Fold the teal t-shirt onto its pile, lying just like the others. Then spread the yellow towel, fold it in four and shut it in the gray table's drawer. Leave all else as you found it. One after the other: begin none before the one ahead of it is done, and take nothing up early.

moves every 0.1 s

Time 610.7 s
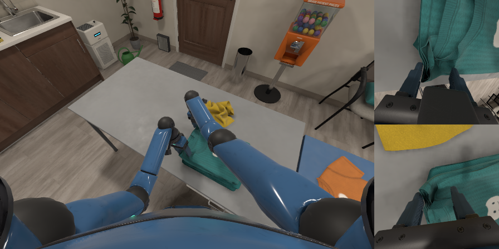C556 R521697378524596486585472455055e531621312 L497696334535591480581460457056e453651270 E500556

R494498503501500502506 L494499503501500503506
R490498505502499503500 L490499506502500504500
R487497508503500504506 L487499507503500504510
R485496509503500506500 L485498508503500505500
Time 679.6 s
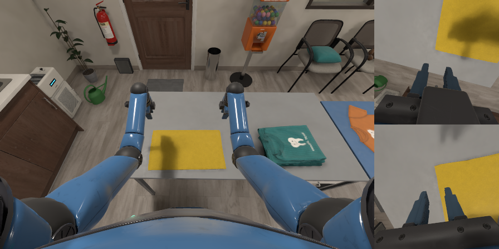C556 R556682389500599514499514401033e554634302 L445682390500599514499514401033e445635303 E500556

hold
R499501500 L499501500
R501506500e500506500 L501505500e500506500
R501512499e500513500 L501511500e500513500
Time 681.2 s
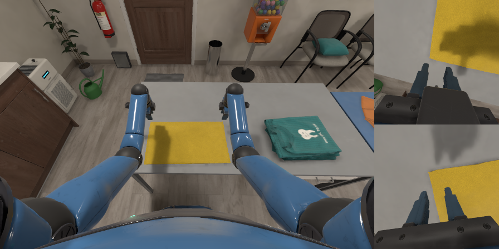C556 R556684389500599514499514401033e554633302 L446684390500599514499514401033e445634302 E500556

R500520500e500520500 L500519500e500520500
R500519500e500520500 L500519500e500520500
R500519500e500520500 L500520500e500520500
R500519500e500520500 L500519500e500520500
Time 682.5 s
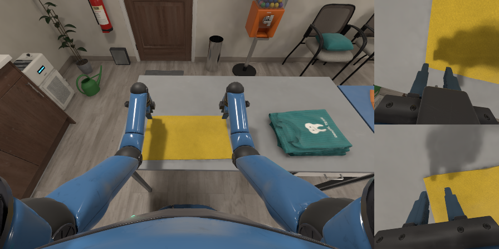C556 R556682390500599514499514401033e554634302 L446682390500599514499514401033e445635303 E500556

R500504502498500500500 L500504501498500500500
R499505503498500500500 L500505502498500500500
R499507504497500500500 L499507503497500500500
R499509505496500500500 L499508504496500500500
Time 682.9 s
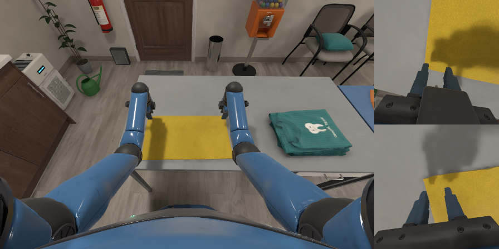C556 R556685391500600510499510401033e554632305 L445684391500599510499510401033e445633305 E500556

R499509505496501500500 L499509505496500500500
R499510505496501500500 L499510505496501500500
R499509505496500500500 L499510504496501500500
R499509505496500500500 L499509504496500500500
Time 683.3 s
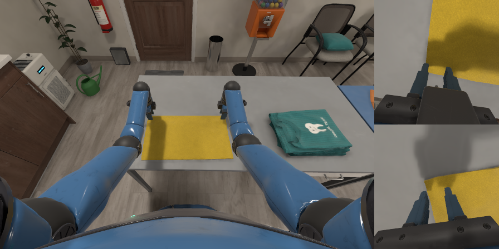C556 R555689393500600503498503400033e554626311 L445689393500600504498504400033e445627311 E500556

R500509504497500500500 L499509503496500500500
R500510502498500500500 L500510501
R500511500 L500510500
R500510499 L500510499500500500500
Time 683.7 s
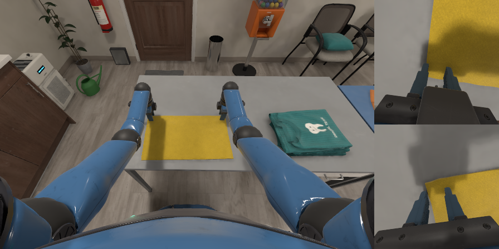C556 R555694394500600500498500400033e554621316 L445694394500600500498500400033e445623315 E500556

R500509499 L500509500
R500506500 L500507500
R500504501 L500504500
R500504500 L500503500
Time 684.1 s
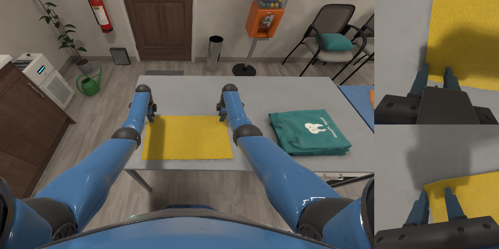C556 R555696395500600500498500400033e554620317 L445696395500600500498500400033e445622316 E500556

hold
hold
R500503499500500500494 L500503498500500500495
R500503497500500500490 L500503497500500500490
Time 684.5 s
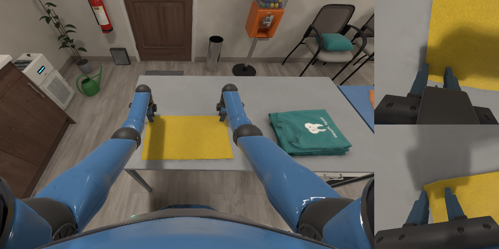C556 R555696395500600500498500400033e554620317 L445696394500600500498500400033e445622316 E500556

R500503496 L500503496
R500503496500500500490 L500503495499500500490
R500504496 L500503495499500500490
R500504496500500500492 L500503496500500500490
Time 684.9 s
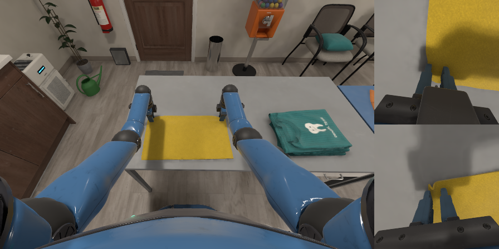C556 R555696394500600501498501400018e554622315 L445696393500600500498500400022e445624314 E500556

R500503495 L500503496500500500490
R500504495499500500497 L500504496499500500494
R500504496 L500504496
R500503496499500500497 L500504495
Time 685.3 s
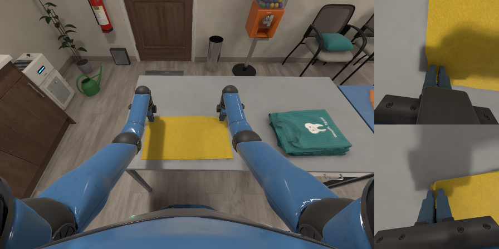C556 R555696392500600501498501400008e554624313 L445696392500600500498500400008e445626313 E500556

L500504496500500500497
R500504498500500500504
R500504498 L500504498499500500504
R500503498499500500495 L500504498499500500495
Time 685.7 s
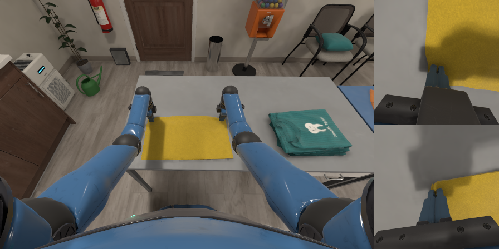C556 R555696392500600501498501400007e554625312 L445696391500600501498501400004e445627312 E500556

hold
R500504498
hold
hold
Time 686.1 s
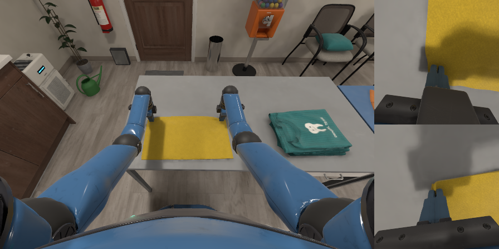C556 R555696392500600500498501400003e554625313 L445696391500600501498501400003e445627312 E500556

hold
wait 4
R500501498500500500500 L500501498
R500499498501500500500 L500499497501500500500
R500495497502500500500 L500495497502500500500
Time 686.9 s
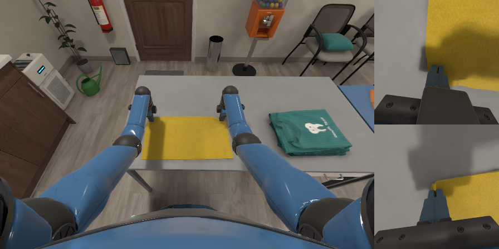C556 R555696391500600501498501400003e554626311 L445696390500600501498501400003e445628310 E500556

R500491497504500500500 L499491497503500500500
R500488497505500500500 L499488497504500500500
R501487497504500500500 L500487497505500500500
R501488497504500500500 L500488498505500500500
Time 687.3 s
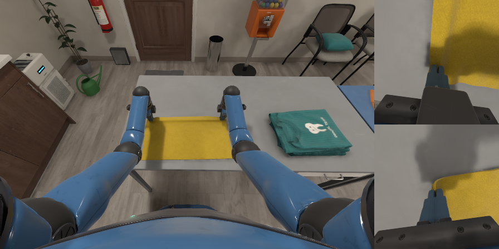C556 R555691390500600507498507400003e554631306 L445691389500600507498507400003e445633305 E500556

R500490497504500500500 L500490498503500500500
R500493498 L500492498502500500500
R500495499502500500500 L500494499502500500500
R500497500
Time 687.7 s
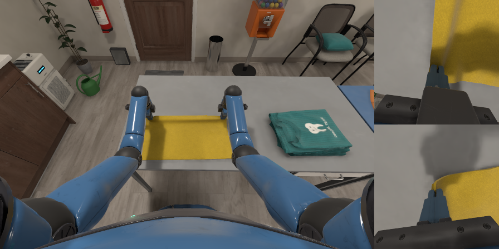C556 R555688389500599512498512401003e554634302 L445687389500599512498512401002e445635302 E500556

L499499499
hold
L500500500
hold
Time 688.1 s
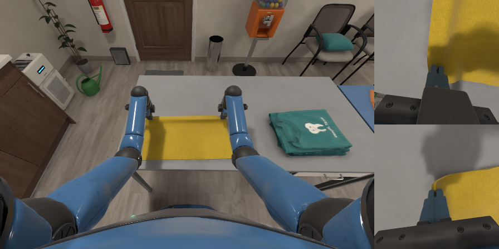C556 R555687389500599512498512401003e554635302 L445687388500599512498512401002e445635302 E500556

hold
R501499499
R502499499 L501499500
hold
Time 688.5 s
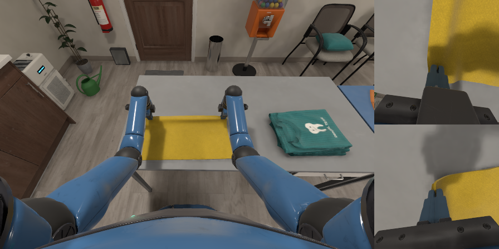C556 R556687389500599512498512401003e554635302 L445687389500599512498512401002e445635302 E500556

hold
hold
R500497499501500499500 L500497498502499500500
R500494497503500499500 L500494497503499500500
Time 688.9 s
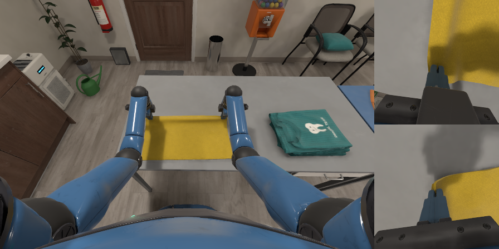C556 R556686388501599513498513401003e554635301 L445686388500599513499513401002e445636301 E500556

R500491496505500500500 L500491496505500500500
R501488495506500500500 L500489494506500500500
R502486493507500500500 L500486493507500500500
R501485493508500500500 L500485493508500500500
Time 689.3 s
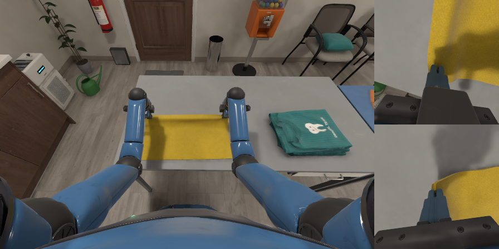C556 R556681386500597523498523403003e554639295 L445681386501597523499523403002e445640295 E500556

R501486492508500500500 L500487492508500500500
R500488490508500500500 L499488490508500500500
R500490488508500500500 L499489488508500500500
R500491487508500500500 L500490487508500500500
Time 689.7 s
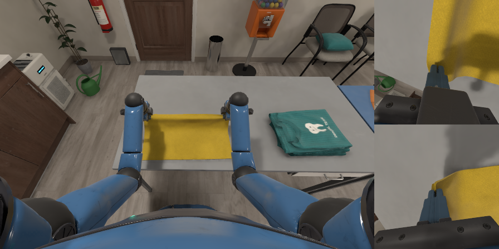C556 R556676381500594535498535406003e554645286 L445676381501594535499535406002e445645286 E500556

R500491487508500500500 L500491487508500501500
R501491487508500500500 L500491487508500501500
R501491487507500500500 L500491487508500500500
R500492487507500499500 L500492487507500500500
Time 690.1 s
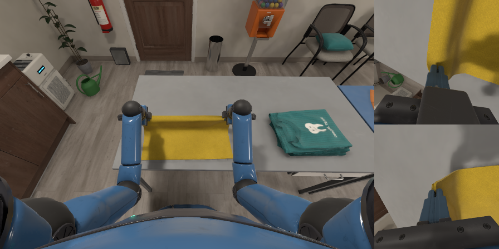C556 R556672376501589546498546411003e554649276 L445672375501589546498546411002e445650275 E500556

R500495486507500499500 L499494486507500500500
R500496484507500500500 L499496485507500500500
R500496484507500500500 L500497484507500500500
R500497485507500500500 L500497484507500500500
